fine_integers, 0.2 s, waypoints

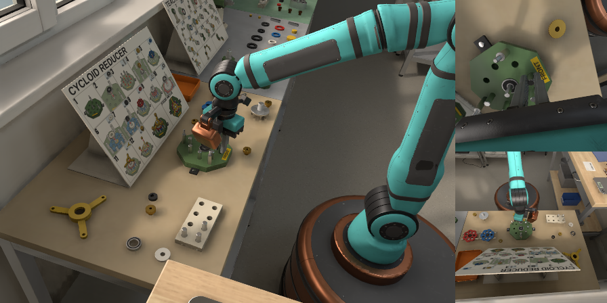R 606 25 771, -1 0 -100, -94 34 0, 12. Camera 461 851 1465, 11 -76 -64, -97 -23 10
60609,2546,77134,18048,-25649,-27,1169

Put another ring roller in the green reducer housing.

60660,2550,77092,18072,-25682,68,2728
